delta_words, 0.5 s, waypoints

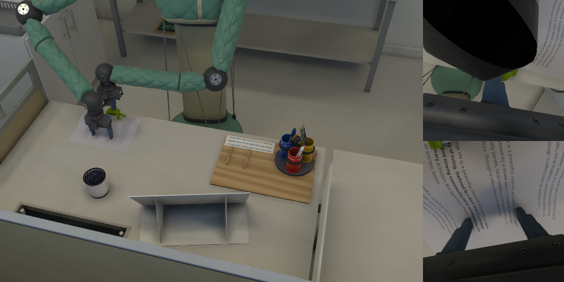R -557 1506 1488, 0 100 0, 96 0 -26, 80. L -518 1467 1635, 0 100 -1, -96 1 27, 0. Base. Camera 1519, -2 72 69, 100 3 0

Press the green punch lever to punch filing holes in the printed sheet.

R left 4 down 3 near 14 tipaway 0 open 1 L left 2 up 28 near 7 tipaway 0 open 52 B500500500
